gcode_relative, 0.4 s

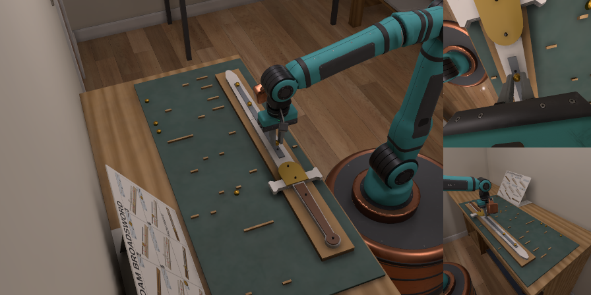R 536 94 83, 0 -1 -100, 98 19 0, 15. Base. Camera 811 1183 1167, -7 -71 -70, -99 15 -5

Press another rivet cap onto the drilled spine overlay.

G91 G1 X-0.6 Y0.7 Z-7.0 A0.0 B0.0 C0.0 S0.0
